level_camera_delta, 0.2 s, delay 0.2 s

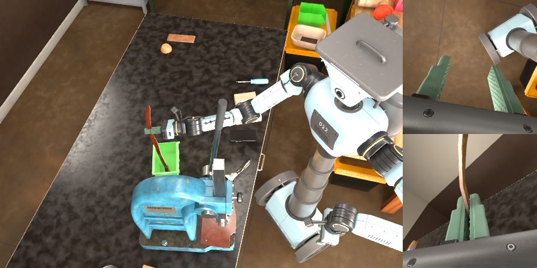R -335 1241 814, -100 1 -5, -4 54 84, 3. L 337 1250 344, -10 99 4, 28 -1 96, 51. Camera 1537, -6 84 53, 100 8 0

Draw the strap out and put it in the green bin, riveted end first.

R506555529486500500497 L500500500
